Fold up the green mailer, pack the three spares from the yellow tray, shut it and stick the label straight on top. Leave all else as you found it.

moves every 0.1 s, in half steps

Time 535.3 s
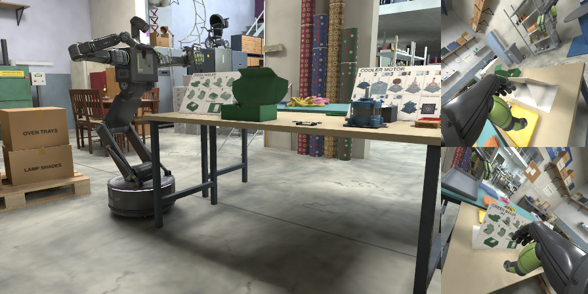C510 R397465794532594511589466529051t515514625i521579625m504579625r488580622l472582609e288450774 L459465894504594466487534593070t515496624i521411625m504411626r487410622l472408608e430449999

B520532463
B516526470
B512521476
B508514484
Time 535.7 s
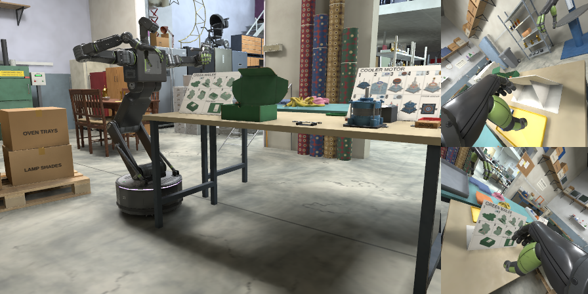C510 R399465796533594508592466520051t515514625i521579625m504579625r488580622l472582609e289450786 L471466889501594466496534594070t515496624i521411625m504411626r487410622l472408608e452449998

B505508491
hold
hold
B500501499
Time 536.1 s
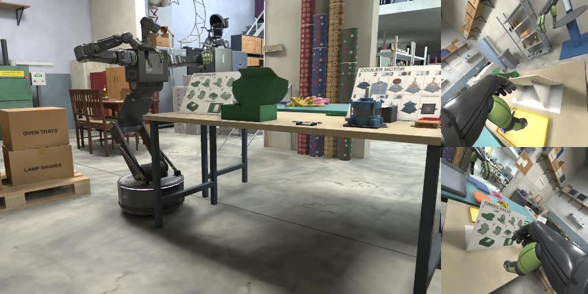C510 R399465796533594507592466519051t515514625i521579625m504579625r488580622l472582609e290450788 L472465888501594466498534594070t515496624i521411625m504411626r487410622l472408608e456449997

B501502497
B502503496
B502504496
B503505495
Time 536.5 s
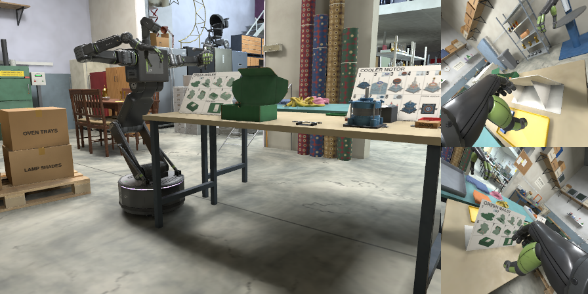C510 R399465796533594507592466518051t515514625i521579625m504579625r488580622l472582609e290450789 L473465887500594466498534594070t515496624i521411625m504411626r487410622l472408608e458449997

B503505494
B503506494
B504507493
B504507492
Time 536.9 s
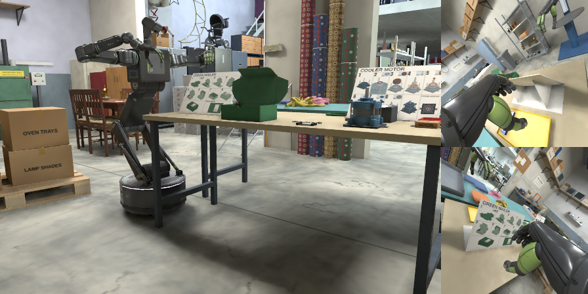C510 R400465796534594506593466516051t515514625i521579625m504579625r488580622l472582609e290450791 L476465886500594466500534594070t515496624i521411625m504411626r487410622l472408608e463449996

B504507491
B505508491
B505509491
B505509490
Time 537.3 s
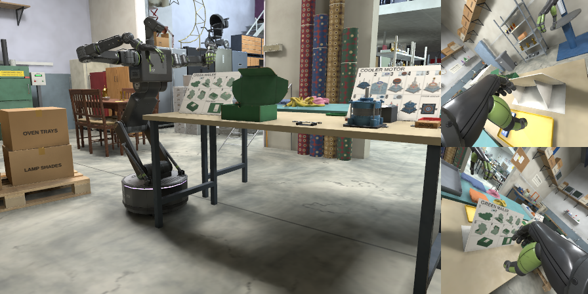C510 R401465797534594505593466514051t515514625i521579625m504579625r488580622l472582609e291450795 L478465885499594466503534594070t515496624i521411625m504411626r487410622l472408608e469449995

B505509490
B505509490
B505509490
B506509489
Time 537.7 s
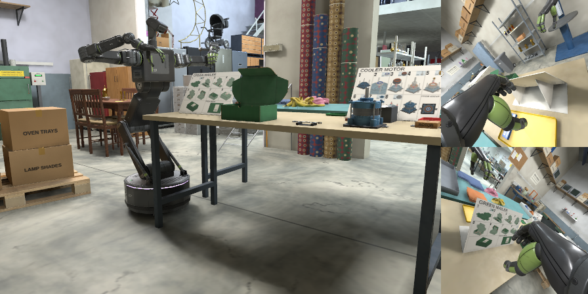C510 R402465797534594504593466511051t515514625i521579625m504579625r488580622l472582609e292450799 L483465883498594466506534594070t515496624i521411625m504411626r487410622l472408608e476449993

B506509489
B505509490
B505509490
B505509490
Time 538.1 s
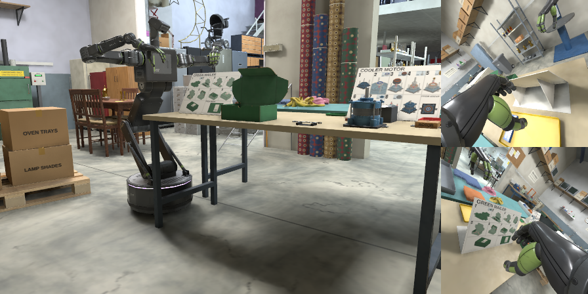C510 R403465797534594503594466508051t515514625i521579625m504579625r488580622l472582609e293450803 L486465880497594466509534594070t515496624i521411625m504411626r487410622l472408608e483449991

B505508490
B505508491
B504508492
B504507492
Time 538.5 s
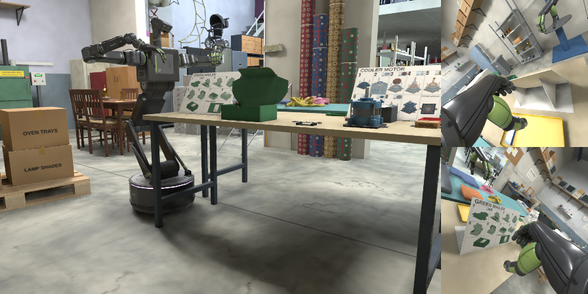C510 R403465798534594502594466505051t515514625i521579625m504579625r488580622l472582609e294450806 L489465878496594466511534593070t515496624i521411625m504411626r487410622l472408608e489449989

B504506493
B503506493
B503506494
B503505495
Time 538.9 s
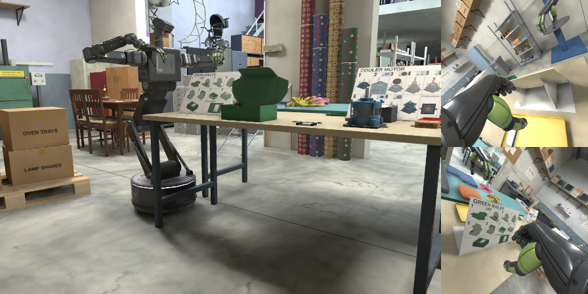C510 R404465798534594501594466503051t515514625i521579625m504579625r488580622l472582609e295450809 L491465877495594466513534593070t515496624i521411625m504411626r487410622l472408608e494449987

B502503496
B502503496
hold
B501501499
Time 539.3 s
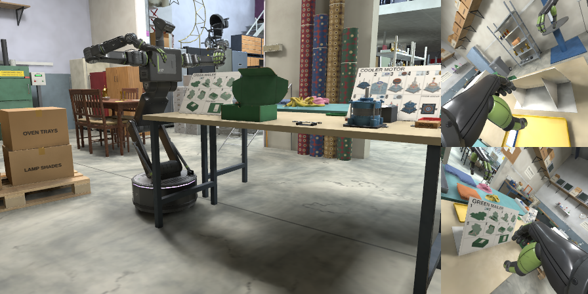C510 R404465798534594501594466502051t515514625i521579625m504579625r488580622l472582609e295450810 L493465876495594466514534593070t515496624i521411625m504411626r487410622l472408608e496449986

hold
hold
hold
hold
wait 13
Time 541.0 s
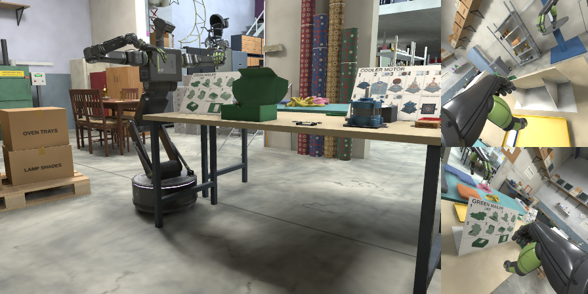C510 R405465798534594501594466502051t515514625i521579625m504579625r488580622l472582609e295450810 L493465876495594466514534593070t515496624i521411625m504411626r487410622l472408608e497449986

L538514469506480504500t500502500i500498500m500498500r500498500l500499500
L577530438513458507500
L594538425515452509500t500501500r500499500
L596538424513450509500
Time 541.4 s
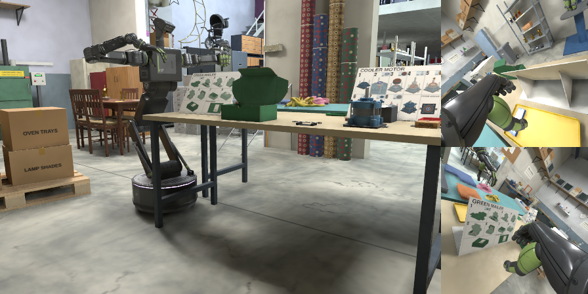C510 R404465798534594501594466502051t515514625i521579625m504579625r488580622l472582609e295450810 L506471865498596473490527596073t515497624i521409625m504409626r487409622l472407608e503447976

L595538426513450507500e534480415
L591538429513450507500e529478409
L587542433513452507500
L581554438512456505500
